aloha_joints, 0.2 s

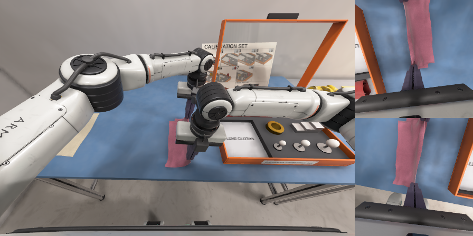R joints 82 29 -85 122 84 -89 94, 336 -47 57, 0 10 -99, -2 -99 -10, 2. L joints 95 -13 -106 42 102 -87 -127, 541 -52 56, 1 10 -100, 1 100 10, 2. Torso joints 344. Base. Head 0 48. Camera 149 0 471, 67 0 -74, 0 -100 0
[1.655, -0.229, -1.844, 0.736, 1.782, -1.513, -2.213, 0.02, 1.438, 0.503, -1.484, 2.129, 1.474, -1.551, 1.633, 0.01, 0.344, 0.000, 0.000, 0.000, -0.002, 0.836]

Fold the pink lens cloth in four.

[1.703, -0.209, -1.835, 0.756, 1.834, -1.519, -2.219, 0.03, 1.491, 0.478, -1.453, 2.112, 1.547, -1.609, 1.645, 0.00, 0.344, 0.000, 0.000, 0.000, -0.001, 0.836]
